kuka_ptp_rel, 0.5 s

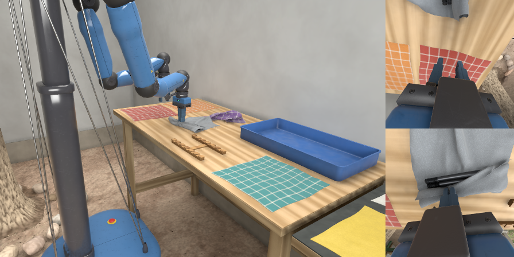R joints -33 18 78 0 -95 21, 471 38 35, 0 0 -100, 21 -98 0, 3. L joints -1 6 108 0 -114 -90, 457 212 111, -1 0 -100, -100 0 1, 32. Torso joints 735. Base. Camera -263 -1201 478, 52 79 -32, 84 -54 1

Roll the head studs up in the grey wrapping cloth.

R: PTP_REL {A1 -0.13, A2 -0.47, A3 1.44, A4 -0.01, A5 -0.95, A6 0.12}
R: GRIP(5.3)
L: PTP_REL {A1 -0.01, A2 -0.06, A3 0.12, A4 0.00, A5 -0.03, A6 0.01}
